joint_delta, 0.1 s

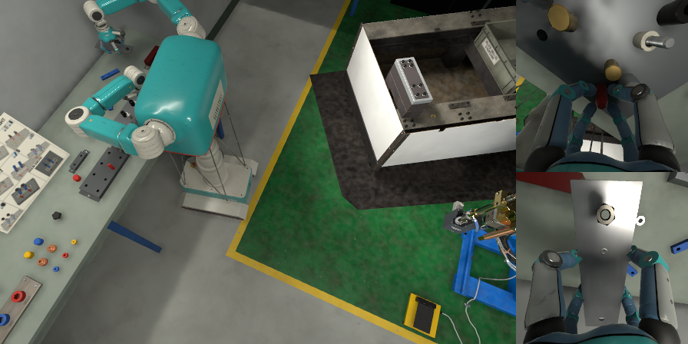R joints 78 63 -69 93 94 -89 2, 496 -300 139, -1 0 -100, 71 70 -1, 53, tips 0 -34 122, 34 0 122, 0 32 122, -31 0 122. L joints 85 10 -80 111 -99 86 105, 242 -51 60, -1 0 -100, 98 -21 -1, 26, tips 0 20 123, 20 0 123, 0 -20 123, -20 0 123. Torso joints 456. Base. Camera -460 717 1298, 9 -39 -92, -98 -20 -1

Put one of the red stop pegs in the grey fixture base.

R500500500500500500500485t500505499i494497499m503498500r501497500 L500500500500500500500501t500500500i501500500m500499500r499500500 B500500500
